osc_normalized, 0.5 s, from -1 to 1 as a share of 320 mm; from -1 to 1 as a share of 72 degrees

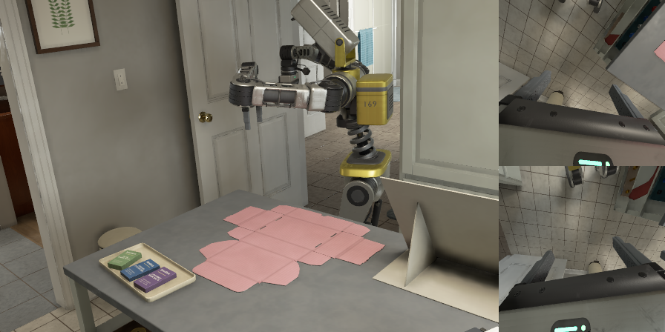R 313 -135 1131, 0 0 -100, 0 100 0, 110. L 389 105 1097, 0 0 -100, 0 100 0, 110. Base. Camera -412 1887 1561, 40 -86 -31, -91 -40 -9

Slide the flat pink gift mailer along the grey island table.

[0.000, 0.002, 0.000, 0.000, 0.000, 0.000, -1.00, 0.000, 0.003, -0.001, 0.000, 0.000, 0.000, -1.00, 0.006, 0.000, 0.171]
